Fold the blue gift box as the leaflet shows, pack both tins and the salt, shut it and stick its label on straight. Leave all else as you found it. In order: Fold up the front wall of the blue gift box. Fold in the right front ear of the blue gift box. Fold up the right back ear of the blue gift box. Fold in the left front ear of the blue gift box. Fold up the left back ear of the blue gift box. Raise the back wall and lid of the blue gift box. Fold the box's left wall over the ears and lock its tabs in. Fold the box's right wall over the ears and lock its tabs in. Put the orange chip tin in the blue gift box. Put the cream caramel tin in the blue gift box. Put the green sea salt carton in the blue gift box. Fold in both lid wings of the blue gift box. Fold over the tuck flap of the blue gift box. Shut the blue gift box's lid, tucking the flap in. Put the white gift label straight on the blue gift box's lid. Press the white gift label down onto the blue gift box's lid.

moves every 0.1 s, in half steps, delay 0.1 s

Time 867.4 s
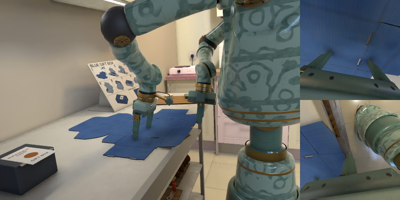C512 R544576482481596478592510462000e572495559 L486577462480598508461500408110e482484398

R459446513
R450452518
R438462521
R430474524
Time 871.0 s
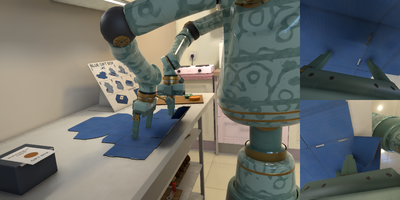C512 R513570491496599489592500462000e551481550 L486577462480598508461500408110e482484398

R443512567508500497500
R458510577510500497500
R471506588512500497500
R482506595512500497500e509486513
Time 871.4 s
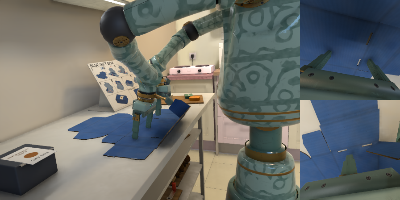C512 R503572504498600493592499462000e551481550 L486577462480598508461500408110e482484398

R482508597514500496500e507492509
R478508595513500494500
R474512593513502494500
R473516585513500494500
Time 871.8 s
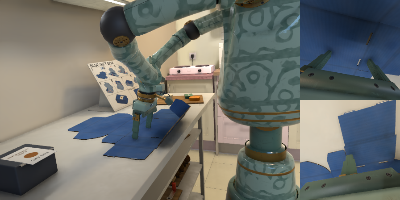C512 R498574528502600503592500462000e553481551 L486577462480598508461500408110e482484398

R481524550
R492528517
R498520502
R498510498
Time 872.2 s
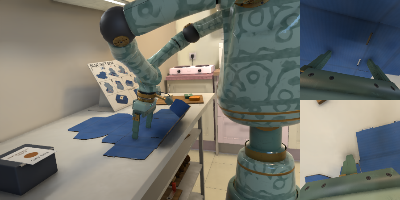C512 R495578537504600508593499462000e552484550 L486577462480598508461500408110e482484398

hold
hold
hold
R486508483
R477506470500498500500
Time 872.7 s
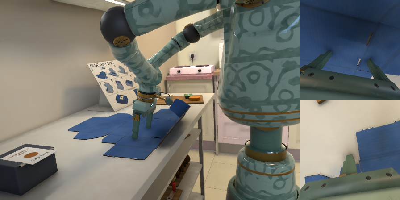C512 R495578537504600509593500462000e551484549 L486577462480598508461500408110e482485398

R476504466
R483504474
R492494485492500503500
R494486485485500506500 L501528494500504498500
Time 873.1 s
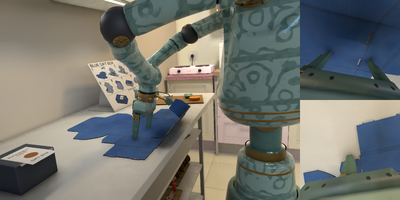C512 R492577533503600507593500463000e550485547 L486577462480598508461500408110e482484398

R494488485
R494494485494500503500
hold
hold
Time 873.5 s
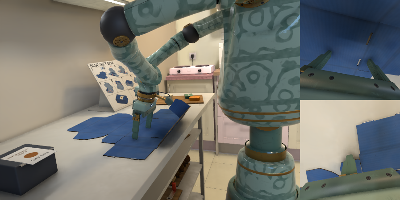C512 R492576533502600504593500463000e551484549 L486577462480598508461500408110e482484398

R492484479481498508500
R489468473467498514500
R487470469467500512500
R487480469475500509500
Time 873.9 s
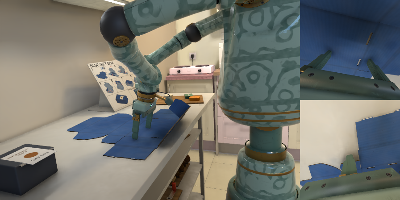C512 R491571530495599488593500463000e556483553 L486577462480598508461500408110e482484398

R487486471479500508500
R489486471481502506500
R484486462482514504500e500498500
R478486450488526501500e487490493
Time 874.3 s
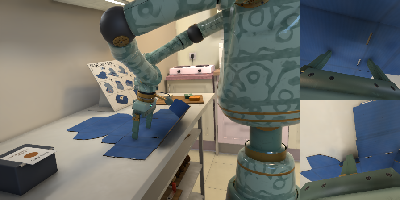C512 R489568525490596475592500461000e558484555 L486577462480598508461500408110e482484398

R476488442496532496500e476486485
R475492440501534494500e465486476
R476506442503534494500e460492466
R476522446505532493500
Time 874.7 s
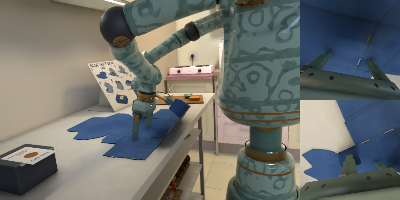C512 R484566511486596477578496438000e551481550 L486577462480598508461500408110e482484398

R479536456505532493500
R484544466506534495500
R490540481504534496500
R495530490504534496500
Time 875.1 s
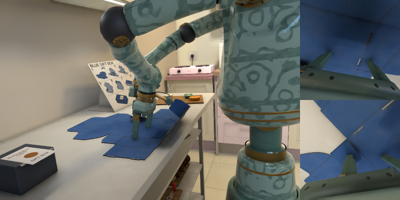C512 R481574503486598485560496420000e544484541 L486577462480598508461500408110e482484398

R496516496502534498500
R500504498498534500500
R518492500498534500500e506474517
R539478504500536500510
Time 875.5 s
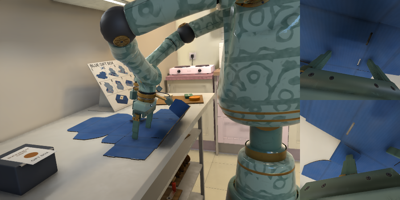C512 R482575503483598490537497407000e544482541 L486577462480598508461500408110e482484398

R545470509502536502500
R545476511502536502527
R544488511502536502500
R542500512502536502526
